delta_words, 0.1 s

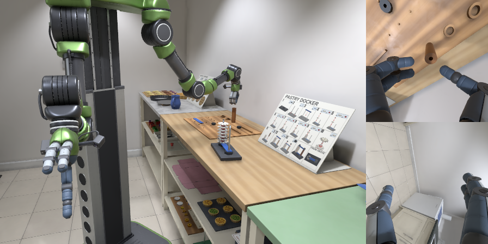R -227 254 434, 28 45 -85, 15 -89 -43, 126, tips 0 -75 146, 12 74 147, -12 74 147. L 355 341 1723, 0 100 -1, 45 1 89, 42, tips 0 30 130, 12 -29 131, -12 -29 131. Base. Camera 482, 0 26 96, 100 -1 0

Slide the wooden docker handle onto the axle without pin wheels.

R right 0 tipaway 0i500500500m500500500 L right 4 down 6 away 11 tipaway 1 ccw 1 open 1t500500500i500499500m500500500 B500500500
